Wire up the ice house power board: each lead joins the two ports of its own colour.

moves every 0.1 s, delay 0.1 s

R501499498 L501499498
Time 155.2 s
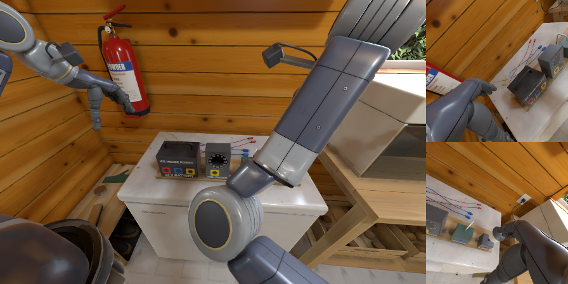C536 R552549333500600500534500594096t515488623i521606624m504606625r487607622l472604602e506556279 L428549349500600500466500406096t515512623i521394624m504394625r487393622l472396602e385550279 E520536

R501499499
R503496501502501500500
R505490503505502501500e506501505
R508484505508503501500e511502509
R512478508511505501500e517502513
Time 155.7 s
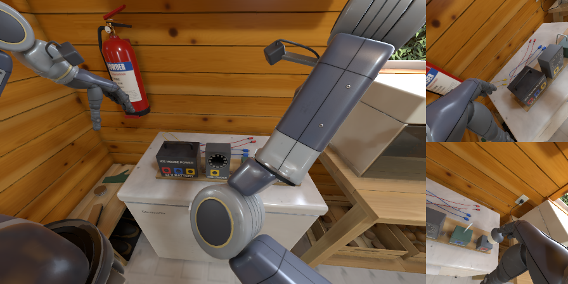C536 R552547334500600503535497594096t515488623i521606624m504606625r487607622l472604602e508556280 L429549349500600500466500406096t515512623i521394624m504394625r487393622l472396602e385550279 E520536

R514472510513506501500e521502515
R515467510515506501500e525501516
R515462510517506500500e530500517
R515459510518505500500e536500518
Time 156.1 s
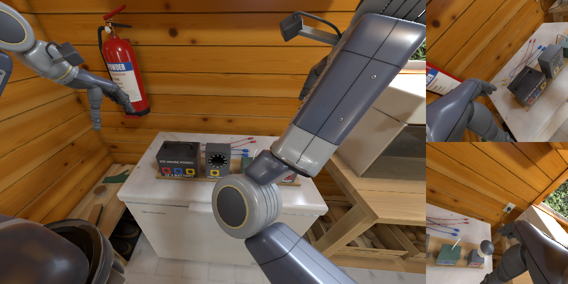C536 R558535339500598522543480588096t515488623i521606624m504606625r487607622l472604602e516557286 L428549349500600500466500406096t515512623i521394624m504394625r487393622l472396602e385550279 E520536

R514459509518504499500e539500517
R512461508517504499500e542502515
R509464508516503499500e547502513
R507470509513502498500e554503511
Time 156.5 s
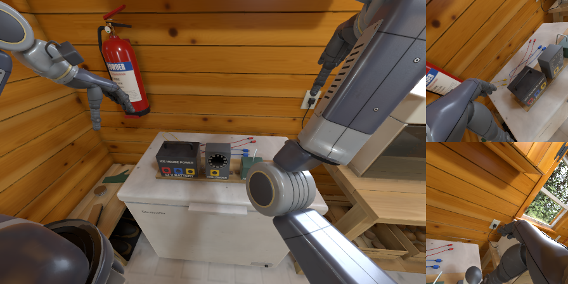C536 R564517345504589546549458577096t515488623i521606624m504606625r487607622l472604602e533557294 L428549349500600500466500406096t515512623i521394624m504394625r487393622l472396602e385550279 E520536

R505478510510501498500e557501507
R505489512507500499500e555502502
R506500514e555501497
R508510515499500502500e556499492
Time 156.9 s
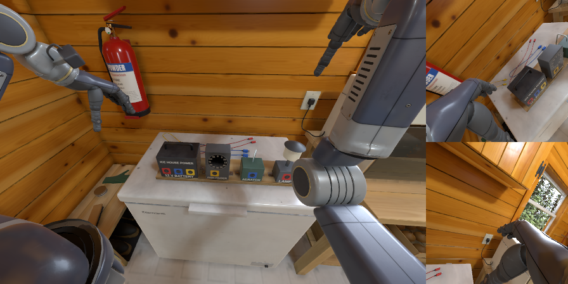C536 R566508351508580559549445568096t515488623i521606624m504606625r487607622l472604602e557558297 L428550349500600500466500406096t515512623i521394624m504394625r487393622l472396602e385551279 E520536

R513521514496502504500e556499487
R519532513493503505500e556499482
R525539511491504507500e553499478
R530544507489506509500e547499476
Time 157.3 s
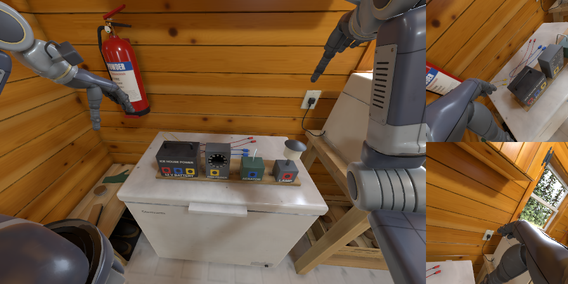C536 R571516358506584554553451569096t515488623i521606624m504606625r487607622l472604602e582556291 L428549349500600499466500406096t515512623i521394624m504394625r487393622l472396602e385550279 E520536

R533547503488508511500e542499474
R535548498488510512500e537498473
R537547494488511512500e533499472
R536543490489511512500e528498474
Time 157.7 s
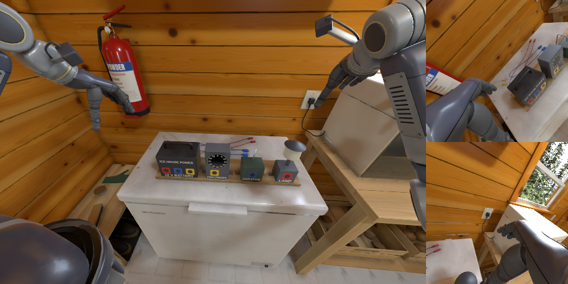C536 R585537359499592538568473568096t515488623i521606624m504606625r487607622l472604602e601556280 L428549349500600500466500406096t515512623i521394624m504394625r487393622l472396602e385550279 E520536

R533539488491511512500e523498477
R529535487492511511500e518499480
R525529486493510509500e514498483
R520522488494508507500e511497485
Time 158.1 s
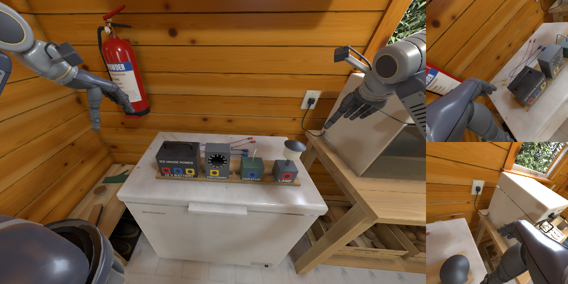C536 R599556355487596526582496558096t515488623i521606624m504606625r487607622l472604602e612555270 L428549349500600500466500406096t515512623i521394624m504394625r487393622l472396602e384551279 E520536

R514515491496506505500e507498490
R508508494498503503500e503499496
R503503496e501500499
Re500499500
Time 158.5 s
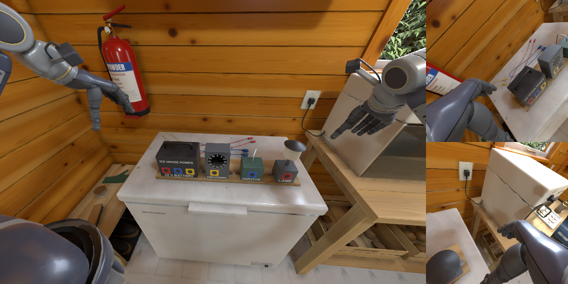C536 R605563351481596521587506550096t515488623i521606624m504606625r487607622l472604602e615555264 L428549349500600500466500406096t515512623i521394624m504394625r487393622l472396602e384551279 E520536

R500499499500500500500
hold
hold
hold
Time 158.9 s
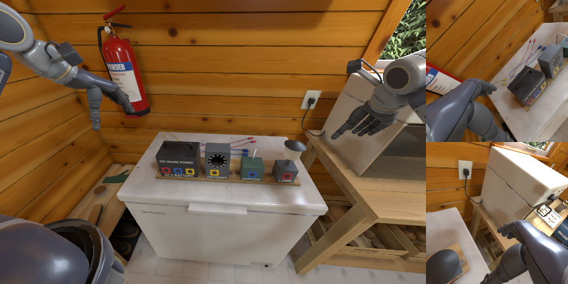C536 R605564351481596520587506550096t515488623i521606624m504606625r487607622l472604602e616554264 L428549349500600500466500406096t515512623i521394624m504394625r487393622l472396602e384550279 E520536

Li501500500r500516501l500505502
Li502500500m501500500r500544493l502529507
Li502500500m502500500r502561465l506557491
Lr503546448l507557463
Lr502518459l505531453
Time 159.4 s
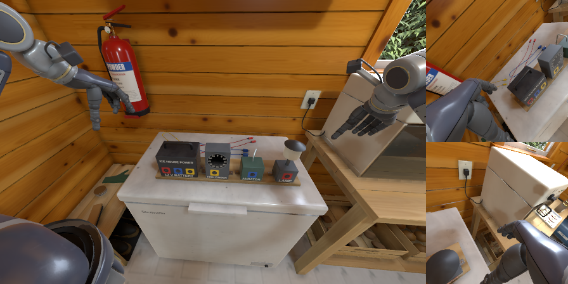C536 R605563351481596520587506550096t515488623i521606624m504606625r487607622l472604602e616554264 L428549349500600500466500406096t515512623i523395624m505394625r488441611l474430608e384550279 E520536

Lr501503483l501506470
Ll500499489
Lr500500498l500499497
Ri499500500m500496500 Lr500500495l500500498
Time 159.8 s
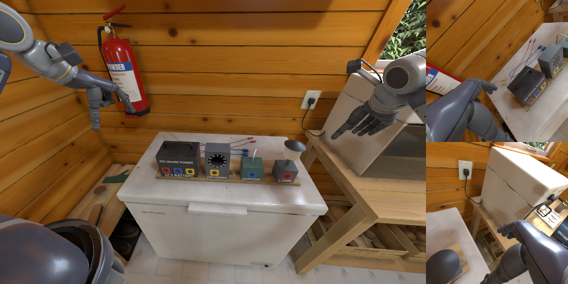C536 R605563351481596521587506550096t515488623i521606624m504606625r487607622l472604602e616554264 L428549349500600500466500406096t515512623i523394624m506394625r490460571l479461562e384550279 E520536

Ri497500500m500476497r500484501l500495502 Lr500500498
Ri496500500m501450480r500456492l502471507 Lr500500498l500500499
Ri496500500m502446456r502439465l506443491
Ri497500500m502468457r503454448l507443463
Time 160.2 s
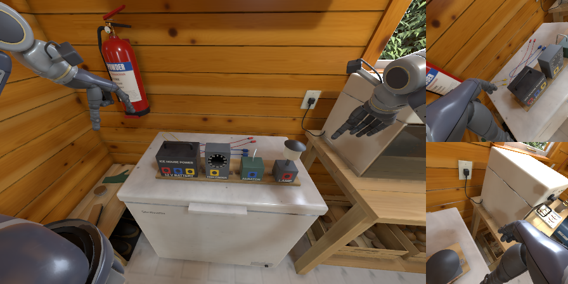C536 R605563351481596521587506550088t515488623i518605624m504577620r487585622l472594607e616554264 L428549349500600500466500406096t515512623i523394624m506394625r490460568l479461560e384550279 E520536

Rm501489475l504469455 Lr500500499
Rr501497482l500493469
Rm500499495l500500490
Rr500501496l501501495
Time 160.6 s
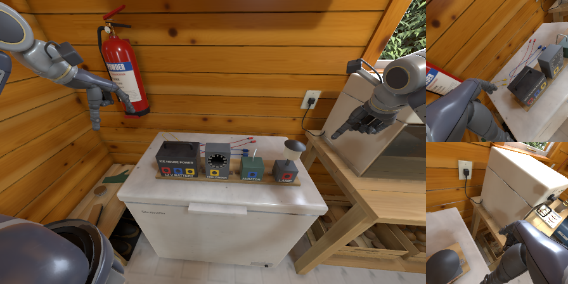C536 R605563351481596521587506550071t515488623i515604624m506544578r490539571l478538564e616554264 L428549349500600500466500406096t515512623i523394624m506394625r490460566l479461560e384550279 E520536

R500497498r500501496 L500497499
R500491498r500500498l501500498e499492501 L500491499e500491501
R500484499r500500499e500484501 L500483498e500484501
R500478498e500479501 L500478498e500478501
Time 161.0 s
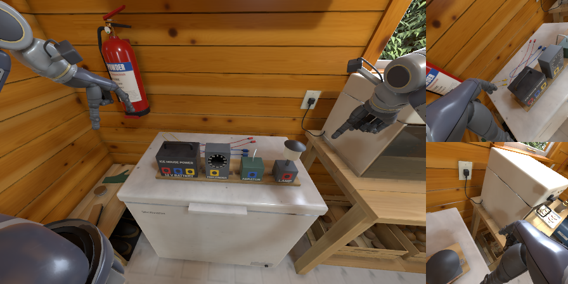C536 R605563351481596520587506550071t515488623i515604624m506544574r490540567l479539559e615554264 L428549349500600499466500406096t515512623i523394624m506394625r490460566l479461560e385550279 E520536

R501474498e499476501 L501474498e501475502
R501472498l500501500e498474502 L501472498e502474502
R500477499e498478502 L501476499e501478502
R500480499e499481501 L500480499e500481502
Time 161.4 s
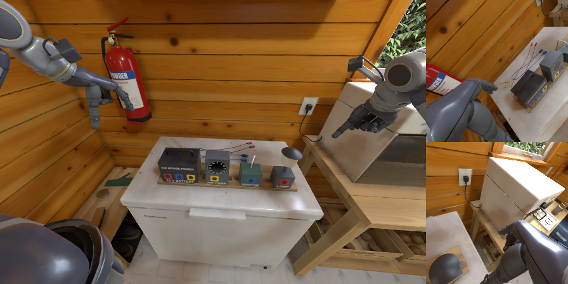C536 R605562351481596520587506550071t515488623i515604624m506544574r490540566l479539559e615553264 L428548349500600500466500406096t515512623i523394624m506394625r490460566l479461560e385549279 E520536

R500479499e500480501 L500479499e500480501
R500478498e500478501 L500477498e500478501
R500478498e500478500 L500477498e500478501
R501478498e500478501 L500478498e500478501
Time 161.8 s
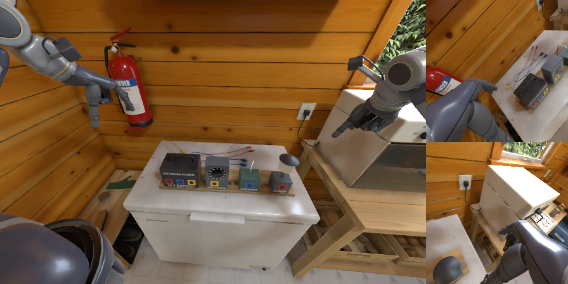C536 R605562351481596520587506550071t515488623i515604624m506544574r490540566l479539559e615554264 L428548349500600499466500406096t515512623i523394624m506394625r490460566l479461560e385550280 E520536

R501477498e499478501 L501478499e500477501
R501479498e500479501 L501479499e500479500
R500485499e501482500 L500484498e499483499
R500492499 L500491498e499490499
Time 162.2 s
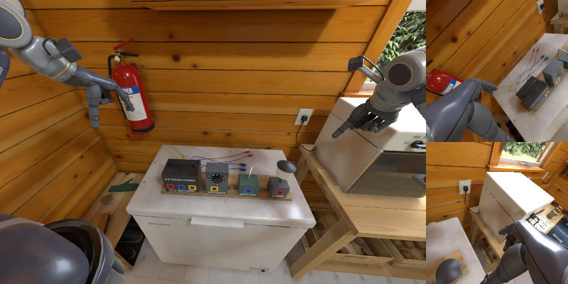C536 R605562351481596520587506550071t515488623i515604624m506544574r490540566l479539559e615554264 L428548349500600500466500406096t515512623i523394624m506394625r490460566l479461560e385550279 E520536

hold
hold
hold
hold
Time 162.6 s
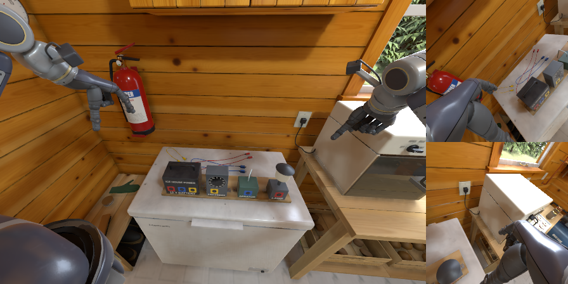C536 R605564351481596520587506550071t515488623i515604624m506544574r490540566l479539559e616555264 L428550349500600500466500406096t515512623i523394624m506394625r490460566l479461560e384551279 E520536

hold
Le501505506
Le503514516
Le506518524
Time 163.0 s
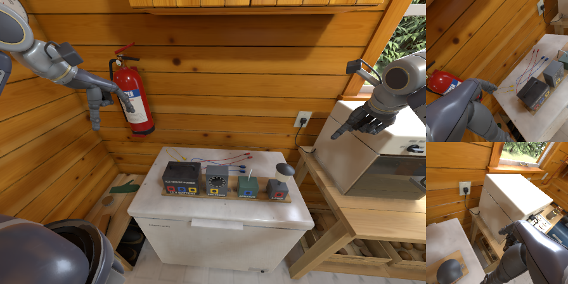C536 R605564351481596521587506550071t515488623i515604624m506544574r490540566l479539559e616555264 L428549349500600500466500406096t515512623i523394624m506394625r490460566l479461560e385551280 E520536

Le506514520
hold
hold
L500499497
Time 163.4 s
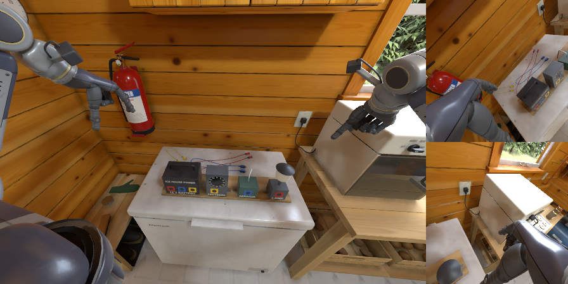C536 R605564351481596520587506550071t515488623i515604624m506544574r490540566l479539559e616554264 L428549349500600500466500406096t515512623i523394624m506394625r490460566l479461560e386557286 E520536

hold
hold
hold
B503506504
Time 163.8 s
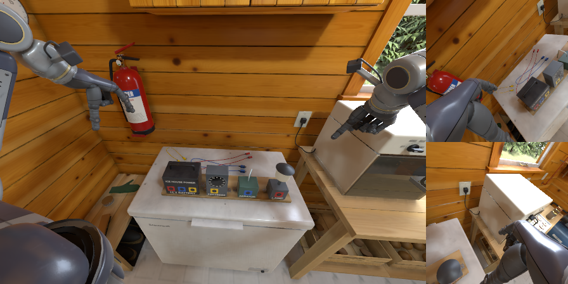C536 R605563351481596521587506550071t515488623i515604624m506544574r490540566l479539559e616554264 L428549349500600500466500406096t515512623i523394624m506394625r490460566l479461560e386557287 E520536

B509516510
B515527516
B520536521
B524544526
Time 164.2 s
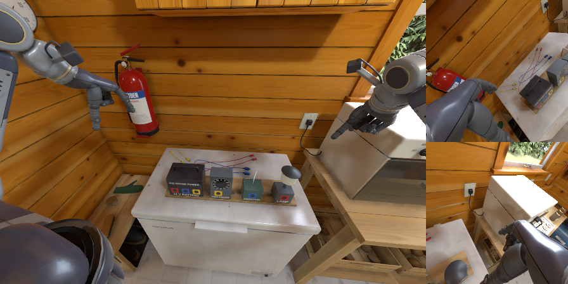C536 R605563352481596521587507550071t515488623i515604624m506544574r490540566l479539559e613555266 L428548349499600500466500406096t515512623i523394624m506394625r490460566l479461560e384557289 E520536

B527551530
B528555532
B529556533
B529556533
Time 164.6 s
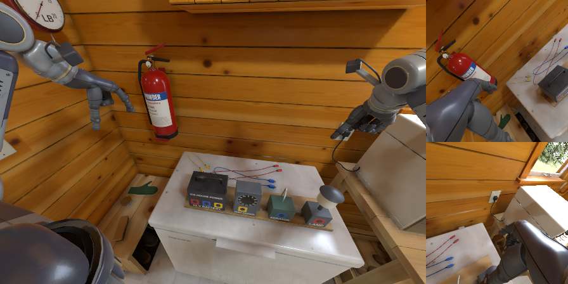C536 R605564351481596520586507550071t515488623i515604624m506544574r490540566l479539559e615554264 L428549349500600499466499406096t515512623i523394624m506394625r490460566l479461560e386557286 E520536

B529554532
B526550530
B523544527
B519536522
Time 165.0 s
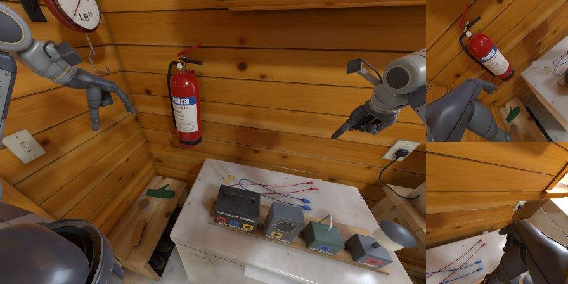C537 R605563351481596520587506550071t515488623i515604624m506544574r490540566l479539559e616554263 L428549348500600499466500406096t515512623i523394624m506394625r490460566l479461560e387557286 E520536

B515527516
B509517510
B504506504
hold
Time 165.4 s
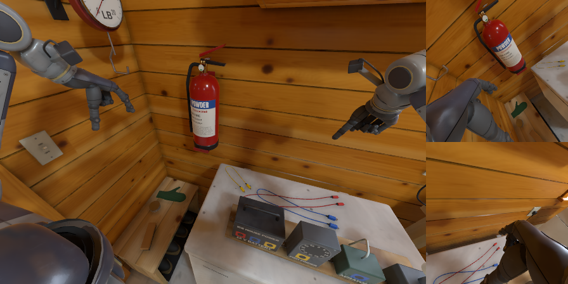C537 R606563350482596520587506550071t515488623i515604624m506544574r490540566l479539559e617554262 L429549348500600499466500406096t515512623i523394624m506394625r490460566l479461560e388556285 E520536

hold
hold
hold
hold
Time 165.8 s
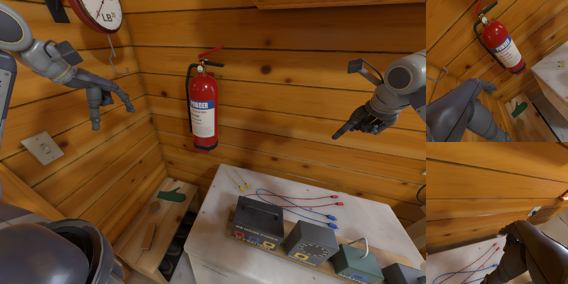C536 R605563351481596521587507550071t515488623i515604624m506544574r490540566l479539559e615555265 L428549349500600500466500406096t515512623i523394624m506394625r490460566l479461560e385557287 E520536

hold
hold
hold
hold
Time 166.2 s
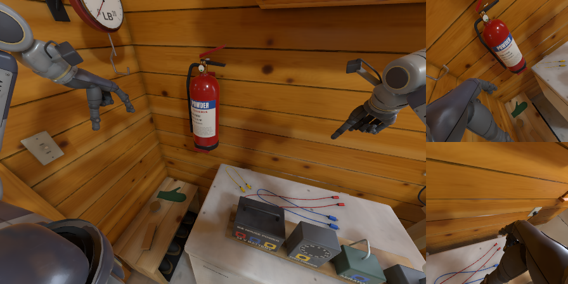C536 R605563351481596520587506550071t515488623i515604624m506544574r490540566l479539559e616554264 L428549349500600499466500406096t515512623i523394624m506394625r490460566l479461560e387557286 E520536

E498501
E482505
E455513
E431519
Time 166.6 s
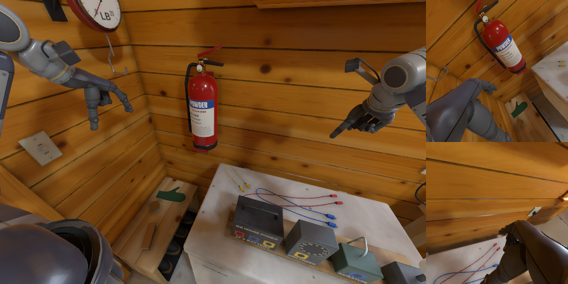C537 R603563353481596520586506551071t515488623i515604624m506544574r490540566l479539559e615554266 L426549347500600500468500405096t515512623i523394624m506394625r490460566l479461560e385557285 E519537

E426521
E443516
hold
hold
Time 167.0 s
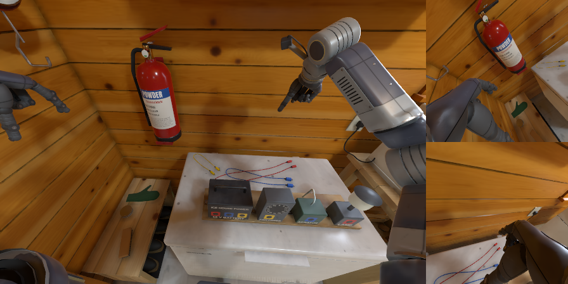C541 R564562377476596514568506573071t515488623i515604624m506544574r490540566l479539559e600553298 L396547322500600500496500400096t515512623i523394624m506394625r490460566l479461560e374555251 E503541

hold
hold
hold
hold
R495507497t500502501i500498501 L511506505500502500500t500498501i500503501m500502500e500497497
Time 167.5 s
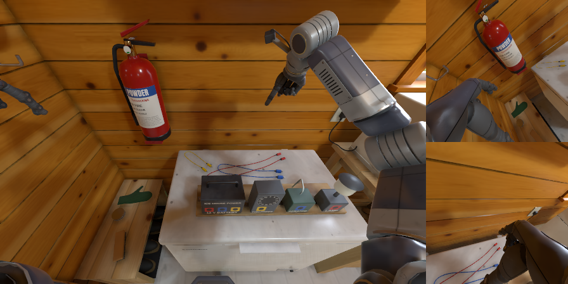C542 R557561380475596513564506576071t515488623i515604624m506544574r490540566l479539559e597552302 L391547317500600500500500400096t515512623i523394624m506394625r490460566l479461560e373555245 E500542

R490515496t500510501i500490501 L521514513500504500500t500490501i500513501m500510500e500498500
R486522495t500512501i500488501 L528522518500505500500t500489501i500514501m500512500e500507511
R483525495t500513501i500488500 L533528522500506499500t500487501i501511500m500512500e500514518
R482526495i500489500 L535530524500507499500t500488500i501510500m500512500e501515521
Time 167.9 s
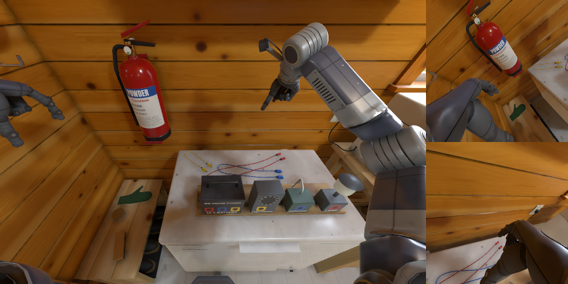C542 R553567379475596513564506576059t515495624i515594626m506544574r490540566l479539559e596556303 L399553323500600499495499400084t515503624i523407626m506403625r490460566l479461560e373555246 E500542

R482526495i500488500 L535531523500507499500t500488500i500511500m500512500e502516522
R482526494t500503498i500488500 L534532521501507499500t500489500i500511500m500512500e503516522
R483525493t500508499i500488500 L534532521501507500500t500489500i500511500m500512500
R483524493t500510500i500488500 L534532521500507500500t500490500i500512500m500512500
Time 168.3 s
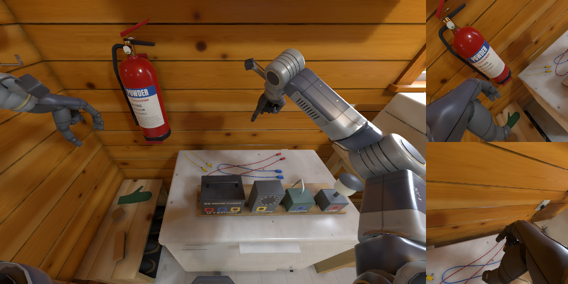C542 R545579377475596513564506576042t515504625i515579626m506544574r490540566l479539559e595562304 L414567333502600499485499401055t515489625i524420626m506418625r490460566l479461560e374561255 E500542

R483524494t500511500i500495500 L534533522500507499500t500491500i500512500m500512500e509523528
R483525495t500511500i500495500 L533534522501507499500t500491500i500506500m500505500
R483525495500501500500t500510500 L533534521501507499500t500495500i500504500m500505500
R483524494t500499500e492512503 L532534521500507500500t500496500
